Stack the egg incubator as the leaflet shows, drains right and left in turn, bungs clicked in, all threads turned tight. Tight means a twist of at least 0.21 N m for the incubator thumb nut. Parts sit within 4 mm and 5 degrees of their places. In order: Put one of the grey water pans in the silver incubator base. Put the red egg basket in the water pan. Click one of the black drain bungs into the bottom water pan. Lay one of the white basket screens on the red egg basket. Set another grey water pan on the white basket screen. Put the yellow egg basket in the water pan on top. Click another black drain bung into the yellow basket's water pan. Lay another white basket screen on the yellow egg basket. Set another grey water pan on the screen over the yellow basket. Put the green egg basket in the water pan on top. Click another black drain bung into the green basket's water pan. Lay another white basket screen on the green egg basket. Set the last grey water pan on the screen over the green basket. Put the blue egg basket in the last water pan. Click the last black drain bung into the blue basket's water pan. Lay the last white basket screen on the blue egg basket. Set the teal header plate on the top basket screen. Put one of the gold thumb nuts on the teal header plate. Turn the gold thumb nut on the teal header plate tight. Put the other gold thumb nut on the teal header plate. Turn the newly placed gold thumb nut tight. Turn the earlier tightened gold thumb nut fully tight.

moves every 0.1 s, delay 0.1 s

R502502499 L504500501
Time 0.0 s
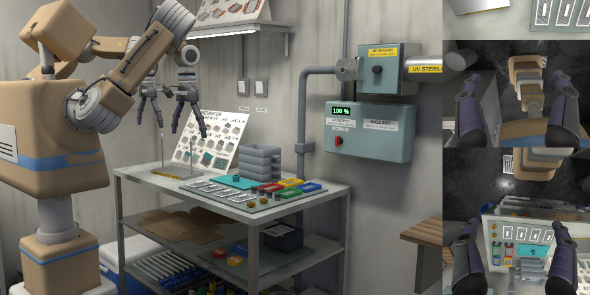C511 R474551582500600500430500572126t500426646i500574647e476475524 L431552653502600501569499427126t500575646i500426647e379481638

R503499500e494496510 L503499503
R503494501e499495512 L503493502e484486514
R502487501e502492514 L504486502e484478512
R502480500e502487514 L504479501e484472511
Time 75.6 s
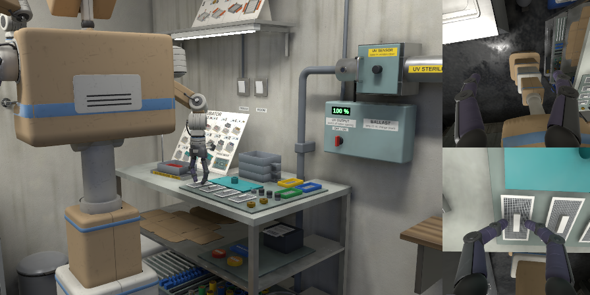C511 R477611659501600500565500424029t500477646i500522646e439510673 L320520628500600501581500558126t500575646i500426647e324442564

hold
Rt500504500i500496500
Rt500504500i500496500
Ri500496500
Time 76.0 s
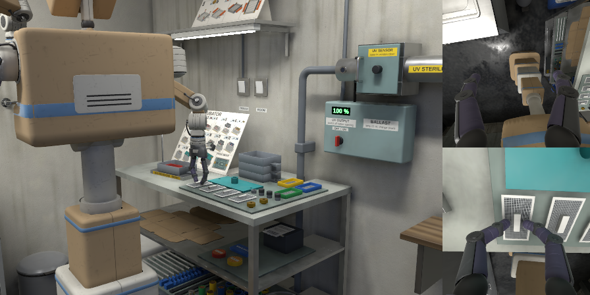C511 R477611659500600500565500424019t500482646i500518646e439510673 L320520628500600501581500558126t500575646i500426647e324442564

Rt500504500i500496500
Rt500504500i500496500
Ri500496500
Rt500504500i500501500
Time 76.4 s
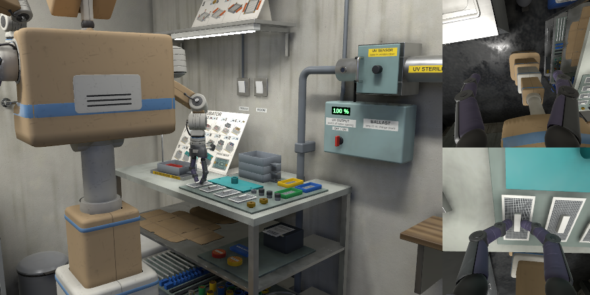C511 R477611659500600500565500424012t500486646i500515646e439510673 L320520628500600501581500558126t500575646i500426647e324442564

Rt500504500
hold
Rt500502500
Rt500502499i500494499
Rt500506497i500488496
Rt500509496i500484494
R501498497
R501488498500501500500t500510496
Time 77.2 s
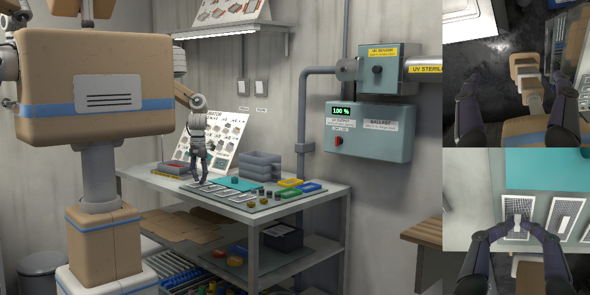C511 R477611659500600500565500424007t500490645i500513646e439510673 L320520628500600501581500558126t500575646i500426647e324442564

R501476500500502500500
R499465507500507501500
R497457514500512501500
R496453520500517500500
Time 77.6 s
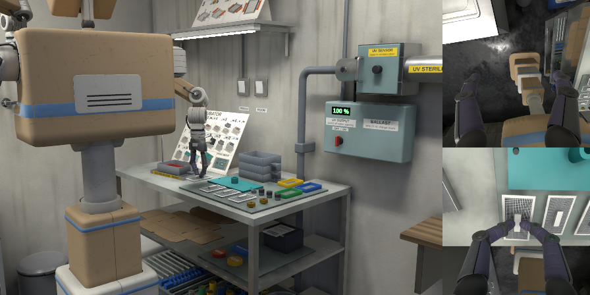C511 R476601662500600500560500420007t500490645i500513646e438497674 L320520628500600501581500558126t500575646i500426647e324442564

R496453523500519500500
R496455524500520500500
R495454525500520500500
R495455525500520500500e484460480
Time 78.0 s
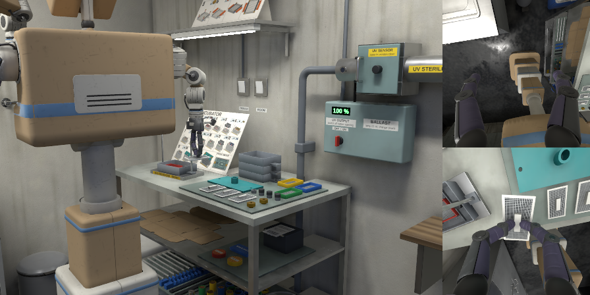C511 R474582672500600500536500407007t500490645i500513646e433477669 L320520628500600501581500558126t500575646i500426647e324442564

R496456525500520500500e489464481
R496459525500520500500e492473484
R495464526500519500500
R495477527500519500500
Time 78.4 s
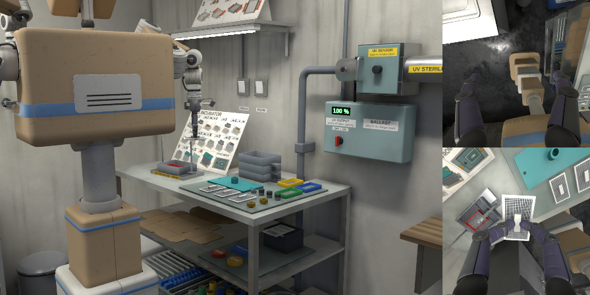C511 R472564684500600500508500400007t500490645i500513646e432463662 L320520628500600501581500558126t500575646i500426647e324442564

R494490529500520500500
R489505530500520500500
R482514532500520501500
R474514533500520501500
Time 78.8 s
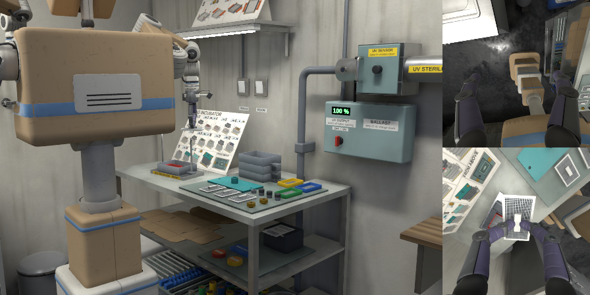C511 R468561697501600500480500402007t500490645i500513646e433464664 L320520628500600501581500558126t500575646i500426647e324442564

R469509533501520500500
R465504532501520500500
R463503531501520500500
R465508530500519500500
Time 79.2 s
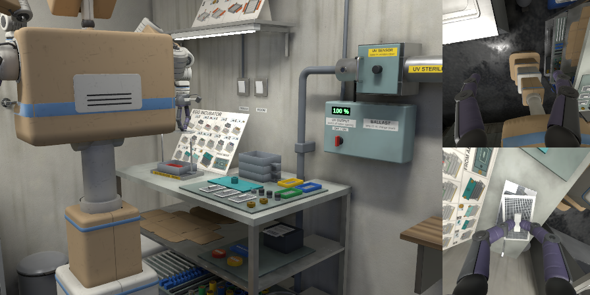C511 R454565712500600499453499412007t500490645i500513646e434467665 L320520628500600501581500558126t500575646i500426647e324442564

R468518527500517500500
R480535516501512500500e507548519
R492549503e503558517
R499557494e505562514
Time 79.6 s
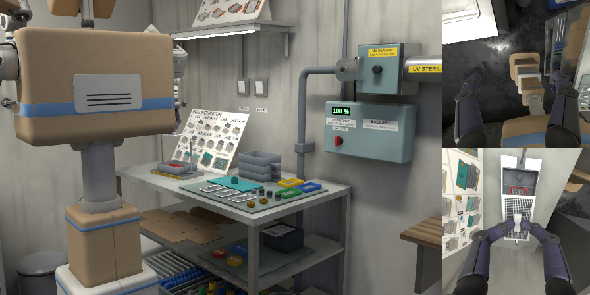C511 R443575723501600499436500423007t500490645i500513646e434480670 L320520628500600501581500558126t500575646i500426647e324442564

R501555493500500501500e512559513
R502547492e515554509
R502535492e515544505
R501519492e514529504
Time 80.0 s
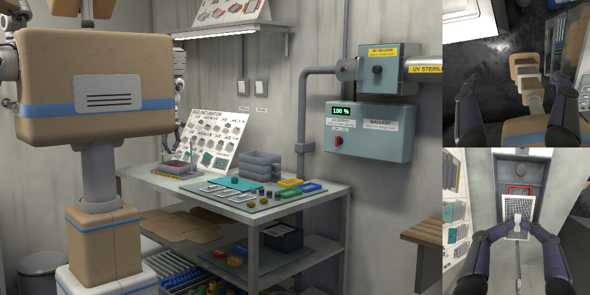C511 R443596723500600499436499423007t500490645i500513646e435498673 L320519628500600501581500558126t500575646i500426647e324442564

Re513516503
hold
hold
R504501487501500499500
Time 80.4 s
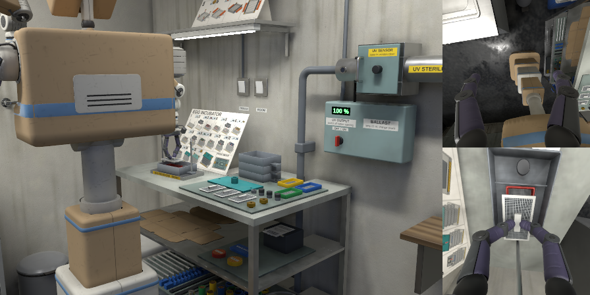C511 R443599723500600500436500423007t500490645i500513646e436499673 L320520628500600501581500558126t500575646i500426647e324442564

R507502483502500498500
R505504485
R502506490
R500509494
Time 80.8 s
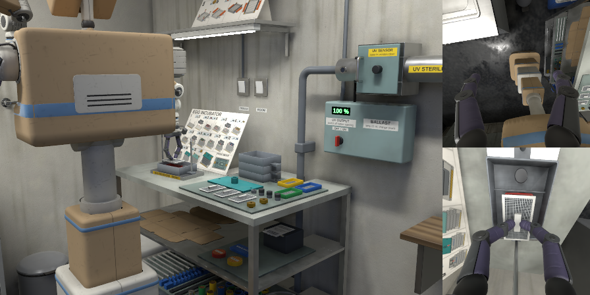C511 R445600720502600502436502423007t500490645i500513646e431499671 L320520628500600501581500558126t500575646i500426647e324442564

R499509495
R500506495
hold
hold
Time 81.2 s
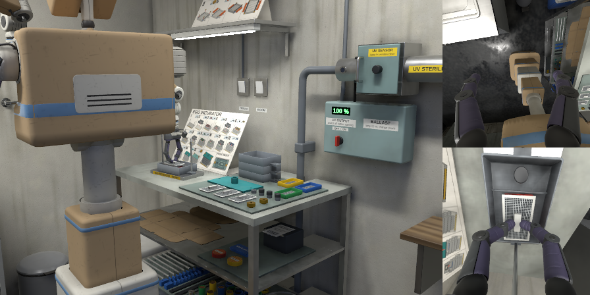C511 R445603720502600502436502423007t500490645i500513646e432501671 L320520628500600501581500558126t500575646i500426647e324442564

hold
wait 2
R499500494
hold
hold
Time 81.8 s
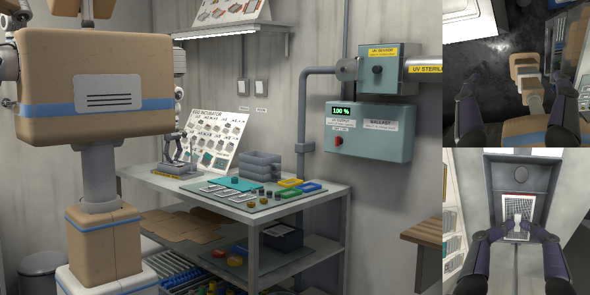C511 R445603720502600502436502424007t500490645i500513646e432501671 L320520628500600501581500558126t500575646i500426647e324442564

hold
R500501493500499500500
R500502493
R500504493
R500505494
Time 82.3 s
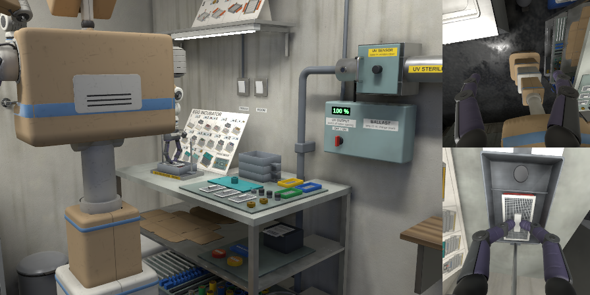C511 R444604720502600502436503423007t500490645i500513646e432502671 L320520628500600501581500558126t500575646i500426647e324442564

R501504494
hold
hold
R500497494
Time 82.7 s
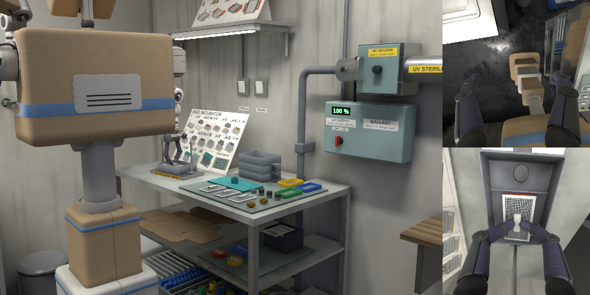C511 R444605720502600502436503423007t500490645i500513645e432503671 L320520628500600501581500558126t500575646i500426647e324442564

R500492494500500499500
R500493494501499498500
R500497494502499498500
R500502494
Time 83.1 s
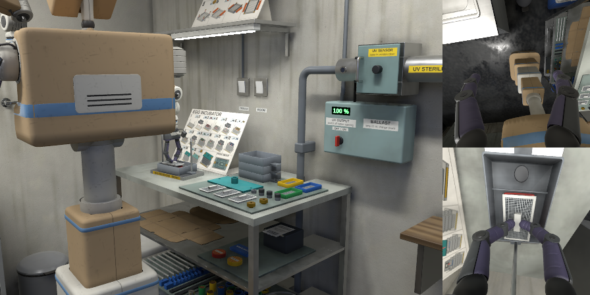C511 R444603720504600504437505423007t500490645i500513645e430501670 L320520628500600501581500558126t500575646i500426647e324442564

R500504495
R500505495
R501505494
R500503494500500500500
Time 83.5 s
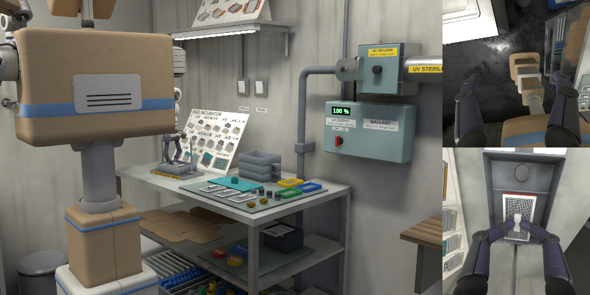C511 R444605720504600504437506423007t500490645i500513645e430502670 L320520628500600501581500558126t500575646i500426647e324442564

hold
hold
R500500494
Rt500508497i500490497
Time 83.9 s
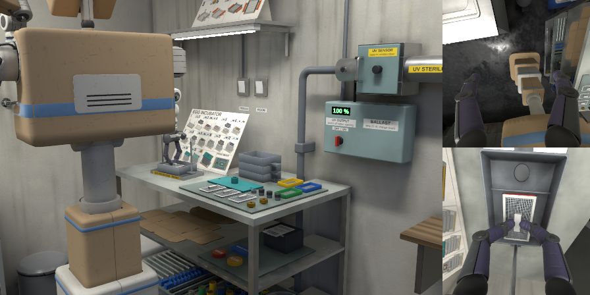C511 R444605720504600504436506423007t500490645i500513645e430503670 L320520628500600501581500558126t500575646i500426647e324442564

Rt500503499i500497499
R500499494t500499500i500501500
Rt500496500i500503500
Rt500495500i500504500
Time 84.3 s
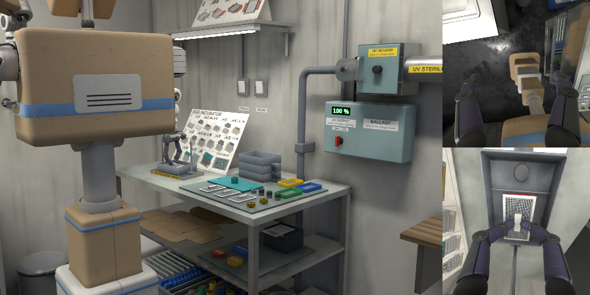C511 R444605720504600504436506423011t500488646i500515646e430502670 L320520628500600501581500558126t500575646i500426647e324442564

Rt500489500i500509500
R501498494t500491500i500506500
R501488494
R500475495
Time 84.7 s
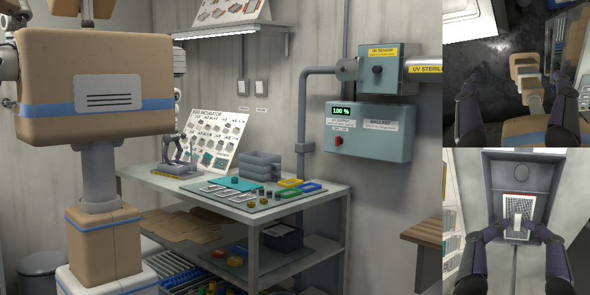C511 R444603720504600504436506423027t500478646i500522646e429501670 L320520628500600501581500558126t500575646i500426647e324442564

R500461495
R500452494
R501447494
R502445494
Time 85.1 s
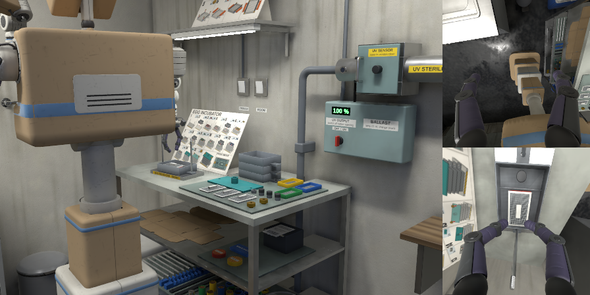C511 R444585720504600505436506423028t500477646i500522646e426488668 L320520628500600501581500558126t500575646i500426647e324442564

R509448489
R517456481498501499500
R529474471498502499500
R538490464497503499500
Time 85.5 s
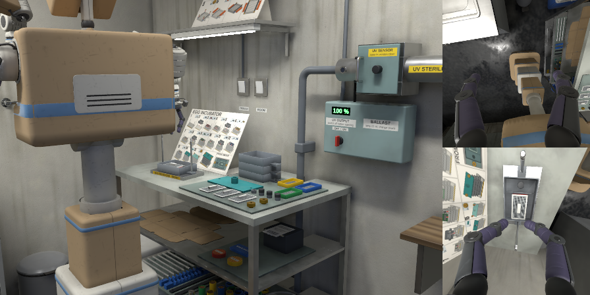C511 R451566714505600504435507424028t500477646i500522646e424476664 L320520628500600501581500558126t500575646i500426647e324442564

R544500462497503499500
R547503463497503499500
R550504468497503499500
R553505474497503499500
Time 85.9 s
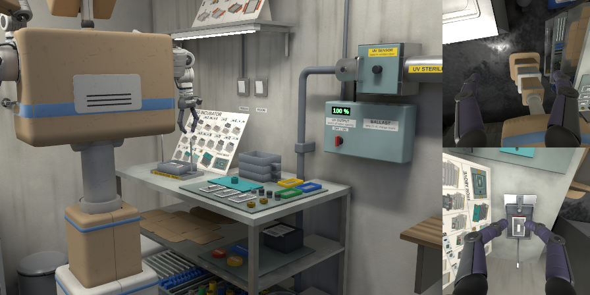C511 R469567701506600501432505427028t500477646i500522646e428476666 L320520628500600501581500558126t500575646i500426647e324442564

R555506482497502499500
R557507488497503498500
R557508490497503498500
R557508490498503499500
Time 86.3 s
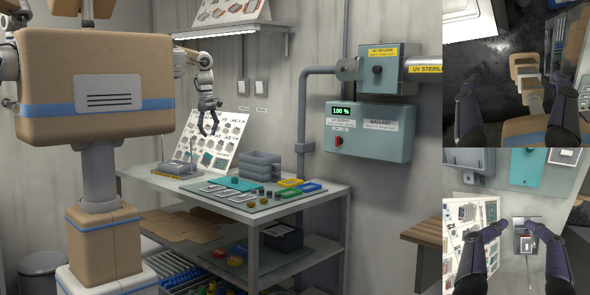C511 R492570696507600496429503429028t500477646i500522646e445480674 L320520628500600501581500558126t500575646i500426647e324442564

R557508490498503499500
R557508490498503499500
R555508491499502499500
R554507491499502499500
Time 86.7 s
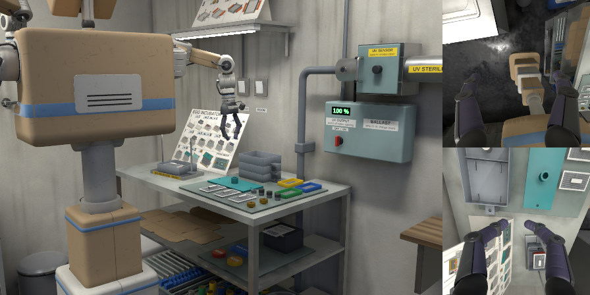C511 R516574693508599493427501432028t500477646i500522646e466484677 L320520628500600501581500558126t500575646i500426647e324442564

R555508491498503498500
R551509491
R540513493499502499500
R527515494
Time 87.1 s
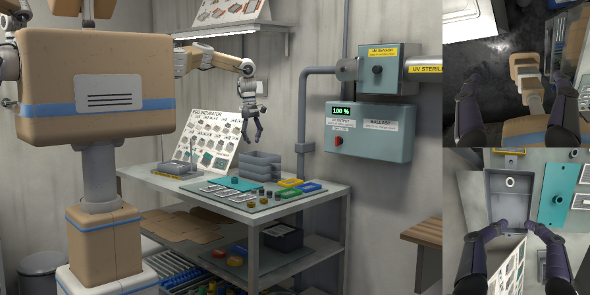C511 R537578690508599490424500435028t500477646i500522646e487489673 L321519628500600501581500558126t500575646i500426647e324442564

R513510496
R504503497501500499500
hold
hold
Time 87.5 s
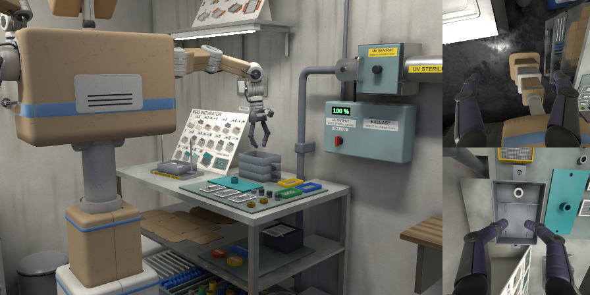C511 R540581690509599490424500435028t500477646i500522646e491491672 L320520628500600501581500558126t500575646i500426647e324442564

R499503497t500493500i500507500
R499506497t500481500i500519500
R499506497t500470500i500530500
R498506497t500464500i500537500
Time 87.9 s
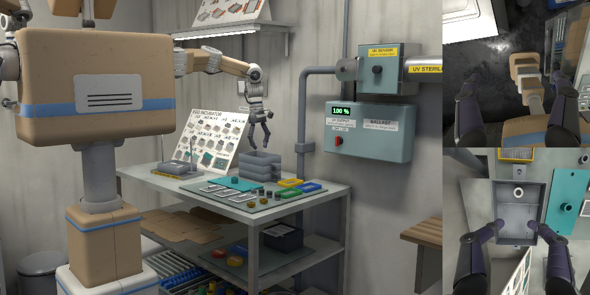C511 R540582690509599490424500435059t500461646i500537647e491492672 L320520628500600501581500558126t500575646i500426647e324442564

R499506496499500500500t500470500i500533500
R499506496t500481500
R499506496t500490499
R499507497
